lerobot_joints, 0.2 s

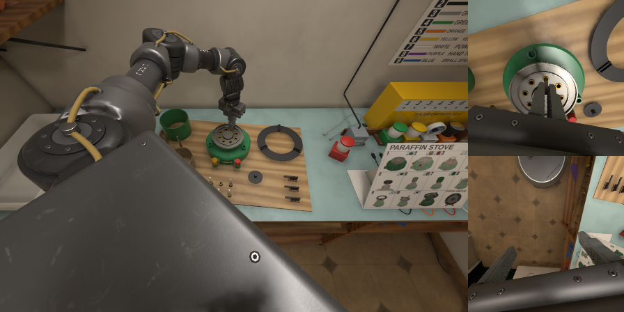R joints 133 43 -113 139 -72 26 -148, 375 -275 444, 0 0 -100, 48 88 0, 110. L joints 80 50 -105 70 -67 1 -58, 545 481 154, 0 0 -100, 18 -98 0, 6. Torso joints 897. Base. Head 43 56. Camera 102 49 781, 41 39 -83, 69 -73 0
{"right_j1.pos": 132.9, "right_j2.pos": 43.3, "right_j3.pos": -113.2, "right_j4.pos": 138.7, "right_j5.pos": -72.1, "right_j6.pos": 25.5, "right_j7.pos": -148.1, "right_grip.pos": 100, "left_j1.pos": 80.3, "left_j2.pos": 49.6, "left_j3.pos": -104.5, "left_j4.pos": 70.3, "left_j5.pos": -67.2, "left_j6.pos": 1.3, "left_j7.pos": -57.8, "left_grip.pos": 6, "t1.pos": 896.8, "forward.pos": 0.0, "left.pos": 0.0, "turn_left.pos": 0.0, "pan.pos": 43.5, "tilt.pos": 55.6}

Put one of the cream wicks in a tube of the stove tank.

{"right_j1.pos": 132.9, "right_j2.pos": 43.3, "right_j3.pos": -113.2, "right_j4.pos": 138.7, "right_j5.pos": -72.1, "right_j6.pos": 25.5, "right_j7.pos": -148.1, "right_grip.pos": 100, "left_j1.pos": 79.7, "left_j2.pos": 49.3, "left_j3.pos": -104.6, "left_j4.pos": 69.7, "left_j5.pos": -66.6, "left_j6.pos": 1.2, "left_j7.pos": -58.0, "left_grip.pos": 0, "t1.pos": 896.8, "forward.pos": -0.2, "left.pos": 0.0, "turn_left.pos": 0.0, "pan.pos": 43.4, "tilt.pos": 55.6}
